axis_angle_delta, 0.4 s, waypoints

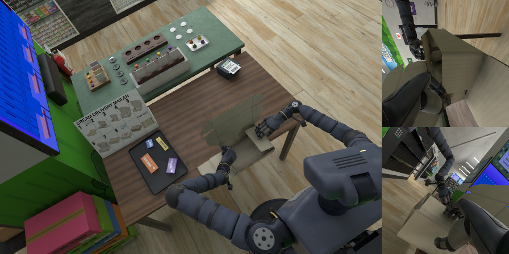R 480 -141 885, 1 60 -80, 1 80 60, 59, tips 15 9 125, 21 83 126, 4 83 125, -13 84 122, -28 86 109. L 527 93 865, 80 -1 -60, 1 100 0, 0, tips 14 -39 124, 22 -51 126, 4 -52 125, -13 -46 120, -28 -49 109. Base. Camera 67 301 2111, 50 -9 -86, -49 -85 -19

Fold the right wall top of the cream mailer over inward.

right position: 0.1 0.2 -0.3; rotation: -1.00 0.02 -0.02 1.8; gripper: 5.3; thumb: 0.0 0.5 0.0; index: 0.0 -0.3 0.0; middle: 0.0 -0.5 0.0; ring: 0.0 -0.5 0.0; little: 0.0 -0.4 0.0
left position: -0.2 0.3 -1.1; rotation: 0.12 0.99 0.07 1.9; thumb: 0.4 -3.0 -1.5; index: -0.2 1.9 -0.9; middle: 0.1 0.9 -0.4; ring: 0.0 -0.1 0.1; little: 0.0 0.0 0.0
base: 0.0 0.0 0.0
